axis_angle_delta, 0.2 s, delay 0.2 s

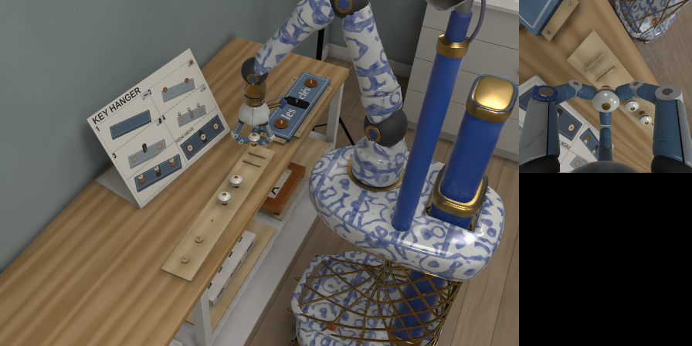R 430 25 105, 1 1 -100, -34 94 0, 31, tips 0 -23 132, 21 12 132, -20 12 131. Base. Camera -153 1157 1265, 31 -63 -71, -89 -45 1

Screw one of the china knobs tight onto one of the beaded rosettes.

position: 0.1 -11.0 0.0; rotation: -0.03 -0.02 1.00 17.4; gripper: 1.6; thumb: 0.0 0.4 -0.3; index: -0.8 -0.4 -0.4; middle: 0.7 -0.3 -0.3
base: 0.0 0.0 0.0
